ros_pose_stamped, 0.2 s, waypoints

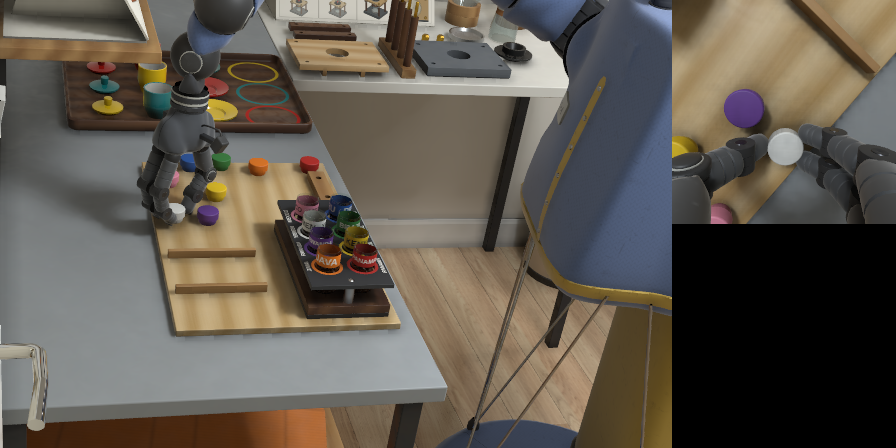R 800 74 38, 5 5 -100, 69 72 7, 28, tips 0 -27 177, 15 23 178, -15 24 179. Base. Camera 727 1701 960, -10 -86 -49, -99 4 13
pose: {position: {x: 0.7998, y: 0.0738, z: 0.0378}, orientation: {x: 0.371, y: 0.928, z: 0.033, w: 0.013}}
gripper: {position: 0.0277}
thumb: {thumb_x: 0.0000, thumb_y: -0.0266, thumb_z: 0.1769}
index: {index_x: 0.0152, index_y: 0.0234, index_z: 0.1782}
middle: {middle_x: -0.0152, middle_y: 0.0239, middle_z: 0.1785}
base: {forward: 0.0000, left: 0.0000, turn_left: 0.000}

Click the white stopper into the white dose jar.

pose: {position: {x: 0.7999, y: 0.0737, z: 0.0377}, orientation: {x: 0.371, y: 0.928, z: 0.033, w: 0.013}}
gripper: {position: 0.0107}
thumb: {thumb_x: 0.0000, thumb_y: -0.0136, thumb_z: 0.1719}
index: {index_x: 0.0152, index_y: 0.0154, index_z: 0.1752}
middle: {middle_x: -0.0152, middle_y: 0.0159, middle_z: 0.1755}
base: {forward: 0.0000, left: 0.0001, turn_left: 0.000}
